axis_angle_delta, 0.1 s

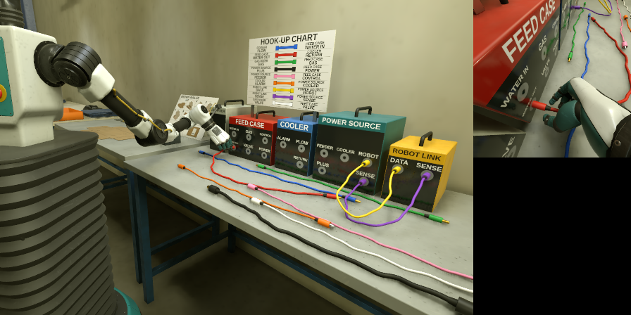R 587 -522 51, 56 -18 -81, -57 -79 -21, 12, tips 15 28 124, 15 66 125, 6 43 74, -10 40 65, -22 39 59. Base. Camera -706 -745 377, 95 13 -28, 14 -99 3

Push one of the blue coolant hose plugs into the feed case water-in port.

position: -1.0 0.5 2.4; rotation: 0.09 0.33 0.94 4.6; gripper: 1.2; thumb: 0.0 0.0 0.0; index: 0.0 -0.1 0.0; middle: 0.0 0.0 0.0; ring: 0.0 0.0 0.1; little: 0.0 0.0 0.1
base: 0.0 0.0 0.0
